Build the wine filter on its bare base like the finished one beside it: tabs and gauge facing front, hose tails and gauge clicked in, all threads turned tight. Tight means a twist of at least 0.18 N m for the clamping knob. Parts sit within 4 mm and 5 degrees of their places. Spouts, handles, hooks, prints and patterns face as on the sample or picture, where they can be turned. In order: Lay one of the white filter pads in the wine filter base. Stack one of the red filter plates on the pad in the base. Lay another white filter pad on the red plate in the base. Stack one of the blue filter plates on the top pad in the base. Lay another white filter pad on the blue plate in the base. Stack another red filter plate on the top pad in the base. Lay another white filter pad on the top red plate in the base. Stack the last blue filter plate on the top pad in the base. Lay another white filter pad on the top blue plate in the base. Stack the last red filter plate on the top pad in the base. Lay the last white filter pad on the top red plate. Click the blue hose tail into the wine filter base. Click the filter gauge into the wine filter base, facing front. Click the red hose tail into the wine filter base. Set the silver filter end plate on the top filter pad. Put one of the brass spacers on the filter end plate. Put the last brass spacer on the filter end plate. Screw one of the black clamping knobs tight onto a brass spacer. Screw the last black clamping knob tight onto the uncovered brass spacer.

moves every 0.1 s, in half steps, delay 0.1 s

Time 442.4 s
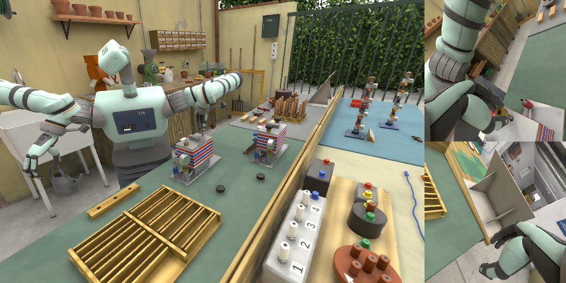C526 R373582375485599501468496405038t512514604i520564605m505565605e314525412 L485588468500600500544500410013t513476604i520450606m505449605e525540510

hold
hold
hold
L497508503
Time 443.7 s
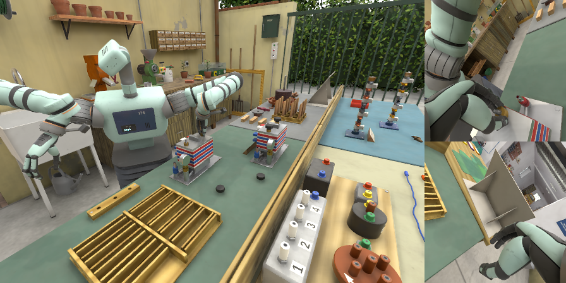C526 R373582375485599501468496405038t512514604i520564605m505565605e314525412 L485594468500600500544500410014t513477604i520450606m505449605e526541509

Lt500501500i500498500m500499500
Lt500501500i499498500m500498500
Lt500502500i500497500m500497500
Lt500505500i500493500m500494500
Lt500511500i500487500m500488501
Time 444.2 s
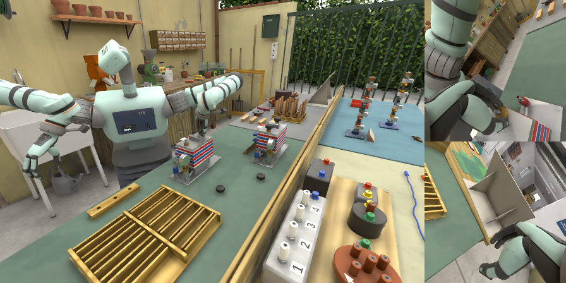C526 R373582375485599501468496405038t512514604i520564605m505565605e314525412 L485594468500600500544500410019t512479604i520448606m505447605e526541509

Lt500509500i500488500
Lt500504500m500492500
hold
hold
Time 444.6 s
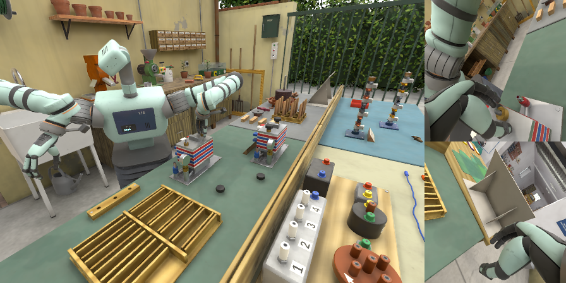C526 R373582375485599501468496405038t512514604i520564605m505565605e314525412 L485594468500600500544500410040t512488604i520435606m505436605e526541509

hold
L499496502
L499494502
L499490502
L499486502
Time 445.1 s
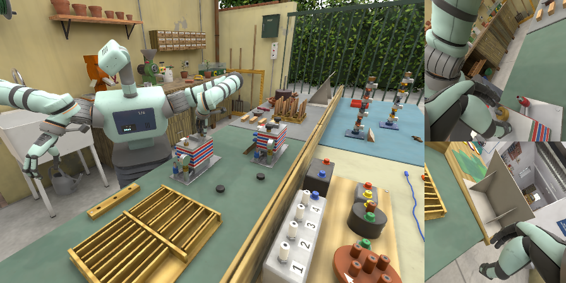C526 R373582375485599501468496405038t512514604i520564605m505565605e314525412 L485593468500600500544500410040t512487604i520434606m505434605e526541509

L499474502
L499462502
L499450502
L497442503
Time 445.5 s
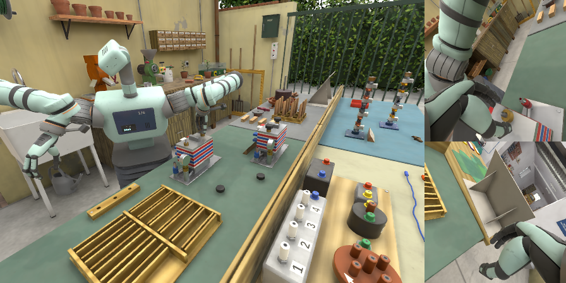C526 R373582375485599501468496405038t512514604i520564605m505565605e314525412 L485587468500600500544500410040t512487604i520434606m505434605e525540510

L497450503e493482499
L499464502
L497480500
L499492502
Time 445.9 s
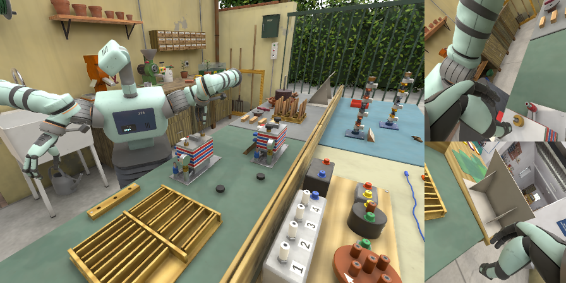C526 R373582375485599501468496405038t512514604i520564605m505565605e314525412 L485578468500600500544500410040t512487604i520434606m505434605e524537511

hold
hold
B500500501
B499500507
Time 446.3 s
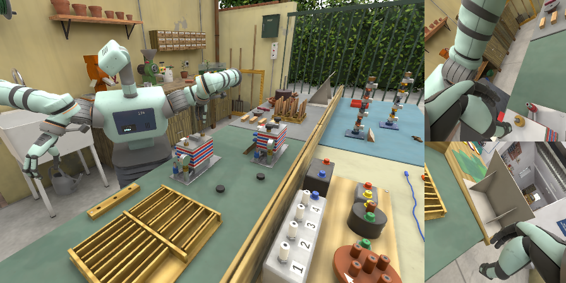C526 R373582375485599501468496405038t512514604i520564605m505565605e314525412 L485577468500600500544500410040t512487604i520434606m505434605e524537511

B498500518
B497499531
B497499543
B496499554
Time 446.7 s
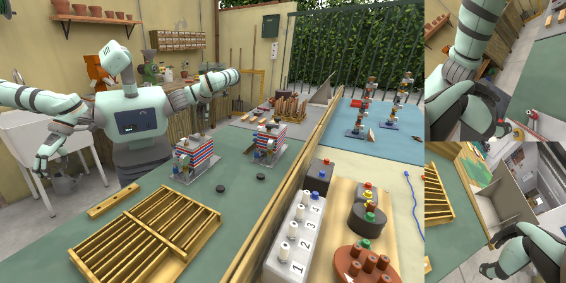C526 R382583375485599500474496403038t512514604i520564605m505565605e320525408 L488577476500600500550500414040t512487604i520434606m505434605e523537518

B494498563
B494498568
B494498572
B493498574
